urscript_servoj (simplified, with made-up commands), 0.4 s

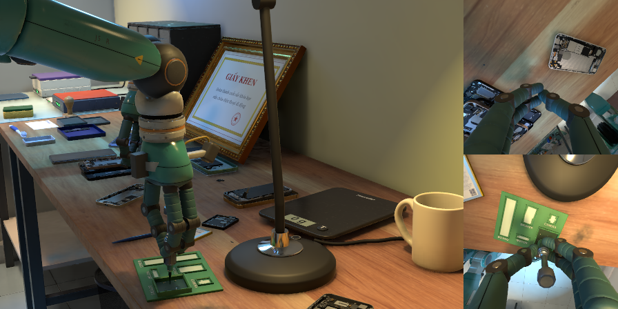R joints 94 104 -85 100 101 -69 95, 449 -488 63, 0 0 -100, 20 -98 0, 4, tips 0 -11 144, 12 10 146, -12 11 145. L joints 105 32 -69 60 -81 93 -88, 555 29 49, -29 -12 -95, -70 -65 29, 0, tips 0 4 145, 12 -4 146, -12 -5 146. Torso joints 382. Base. Camera 172 -1256 391, 43 87 -25, 90 -45 -2
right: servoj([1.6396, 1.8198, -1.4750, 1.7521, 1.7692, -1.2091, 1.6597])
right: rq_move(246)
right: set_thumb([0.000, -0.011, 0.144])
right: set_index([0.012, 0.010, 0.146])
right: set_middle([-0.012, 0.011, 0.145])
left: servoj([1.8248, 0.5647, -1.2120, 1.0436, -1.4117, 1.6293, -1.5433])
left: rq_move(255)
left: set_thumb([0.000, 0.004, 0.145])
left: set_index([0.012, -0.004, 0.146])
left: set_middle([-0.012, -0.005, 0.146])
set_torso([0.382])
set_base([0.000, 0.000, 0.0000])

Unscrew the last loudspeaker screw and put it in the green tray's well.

right: servoj([1.6484, 1.8293, -1.4637, 1.7573, 1.7739, -1.2279, 1.6597])
right: rq_move(255)
right: set_thumb([0.000, 0.009, 0.134])
right: set_index([0.012, -0.007, 0.138])
right: set_middle([-0.012, -0.007, 0.137])
left: set_thumb([0.000, 0.002, 0.144])
left: set_index([0.012, -0.001, 0.145])
left: set_middle([-0.012, -0.004, 0.146])
